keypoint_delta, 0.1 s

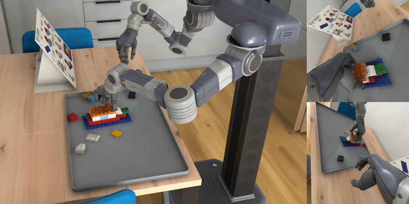R -96 765 1554, 0 100 0, -51 0 -86, 36, tips 15 21 124, 23 73 126, 6 72 126, -10 40 66, -21 39 60. L -162 842 1268, 0 100 0, 57 0 -82, 22, tips 17 -21 107, 17 -72 108, 7 -43 74, -10 -40 66, -21 -39 60. Base. Camera 907, 1 54 84, 100 -2 0

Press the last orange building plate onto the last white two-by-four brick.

R500500500498500496502500504t500500500i500500500m500500500r500500500l500500500 L500500501491501501506501499t500500500i500500500m500500500r500500500l500500500
